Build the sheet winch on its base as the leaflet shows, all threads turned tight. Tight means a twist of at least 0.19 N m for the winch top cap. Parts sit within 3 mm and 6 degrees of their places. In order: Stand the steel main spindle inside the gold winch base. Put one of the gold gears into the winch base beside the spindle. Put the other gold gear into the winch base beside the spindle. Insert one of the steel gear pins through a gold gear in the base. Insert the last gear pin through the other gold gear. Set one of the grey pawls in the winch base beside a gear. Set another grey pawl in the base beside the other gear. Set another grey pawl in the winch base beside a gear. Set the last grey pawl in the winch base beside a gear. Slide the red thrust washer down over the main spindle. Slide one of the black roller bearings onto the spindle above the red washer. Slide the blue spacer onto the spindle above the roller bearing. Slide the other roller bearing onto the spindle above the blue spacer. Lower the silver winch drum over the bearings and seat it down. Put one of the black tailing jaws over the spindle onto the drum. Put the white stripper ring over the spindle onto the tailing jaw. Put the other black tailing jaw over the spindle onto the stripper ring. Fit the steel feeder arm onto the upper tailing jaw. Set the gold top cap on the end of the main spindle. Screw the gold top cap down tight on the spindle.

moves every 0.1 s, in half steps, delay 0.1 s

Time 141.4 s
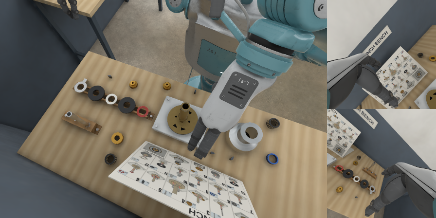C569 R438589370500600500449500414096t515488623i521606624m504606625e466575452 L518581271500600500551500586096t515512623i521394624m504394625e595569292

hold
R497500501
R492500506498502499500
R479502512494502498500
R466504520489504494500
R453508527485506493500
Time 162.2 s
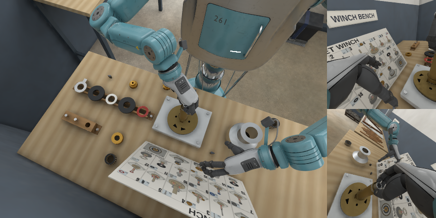C569 R513633302501600497560497420017t515531624i524565626m506561625e448608369 L538645262462586533578511562096t515512623i521394624m504394625e637615296

Rt500494500m500507500
hold
hold
R500498500
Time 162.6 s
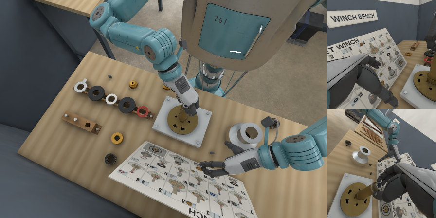C569 R513633302501600497560497420027t515526624i524569626m506568625e448608369 L538645262462586533578511562096t515512623i521394624m504394625e637615296

R500490500m500500501
R500478500
R500474500
R500476500
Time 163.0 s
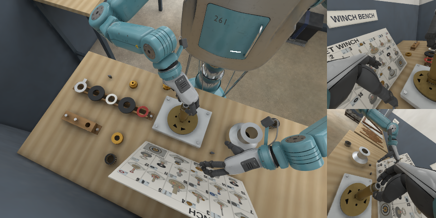C569 R513631302501600497560497420030t515525624i524570626m507569625e448607368 L538645262462586533578511562096t515512623i521394624m504394625e637615296

R500486500
hold
hold
hold
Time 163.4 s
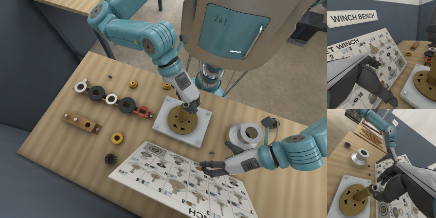C569 R513628302501600497560497420030t515525624i524570626m507569626e448605367 L538645262462586533578511562096t515512623i521394624m504394625e637615296

Rt500499500i500501500m500500499
Rt500491502i499510502m499492494
Rt500478502i497523502m498481478
Rt500469500i495530499m499476461
Rt500472497i494525496m501484459
Ri494514496m501495475
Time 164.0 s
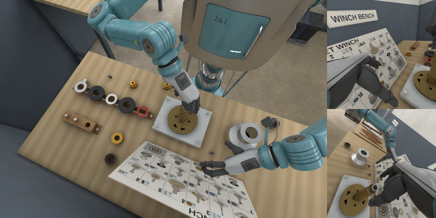C569 R513628302501600497560497420057t515499626i521596627m505546595e448605367 L538645262462586533578511562096t515512623i521394624m504394625e637615296

Rm501499490
Rm500500495
hold
Rm500500497e509512499
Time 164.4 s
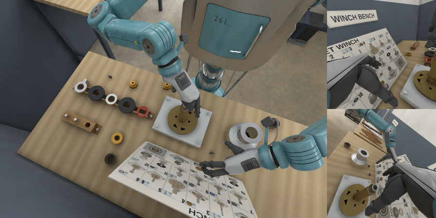C569 R513628302501600497560497420072t515488623i516606624m506544576e448605367 L538645262462586533578511562096t515512623i521394624m504394625e637615296

Re525538495
Re538558493
Re549566493
Re555564493
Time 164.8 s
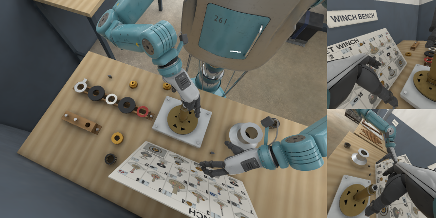C569 R513628302501600497560497420072t515488623i516606624m506544574e452612367 L538645262462586533578511562096t515512623i521394624m504394625e637615296

Re562560491
Re564554489
Re549536493
hold
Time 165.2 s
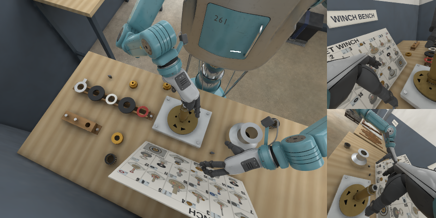C569 R513628302501600497560497420072t515488623i516606624m506544574e464625366 L538645262462586533578511562096t515512623i521394624m504394625e637615296

hold
hold
R485506501502504501500t500509501i499496501
R469514505503508499500t500515501i499490501
